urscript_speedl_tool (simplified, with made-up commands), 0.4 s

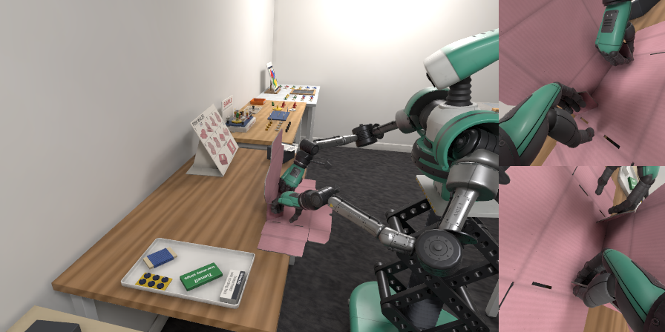R 180 642 1168, -14 92 36, -52 25 -82, 0, tips 15 34 124, 21 45 122, 5 46 122, -12 46 120, -27 48 109. L 141 616 968, -19 95 26, 61 32 -72, 41, tips 15 -18 124, 21 -75 126, 4 -74 125, -13 -76 121, -28 -78 109. Base. Camera 1437, 0 40 92, 100 -1 0

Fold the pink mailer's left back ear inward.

right: speedl(in_tool([0.000, 0.000, 0.000, 0.00, 0.00, 0.00]), a=5)
right: rq_move(255)
right: set_thumb([0.000, 0.000, 0.000])
right: set_index([0.000, 0.000, 0.000])
right: set_middle([0.000, 0.000, 0.000])
right: set_ring([0.000, 0.000, 0.000])
right: set_little([0.000, 0.000, 0.000])
left: speedl(in_tool([0.004, -0.007, 0.000, 0.01, -0.01, -0.04]), a=5)
left: rq_move(142)
left: set_thumb([0.000, 0.000, 0.000])
left: set_index([-0.001, 0.004, 0.001])
left: set_middle([0.000, 0.000, 0.000])
left: set_ring([0.000, 0.000, 0.000])
left: set_little([0.000, 0.000, 0.000])
set_base([0.000, 0.000, 0.000])
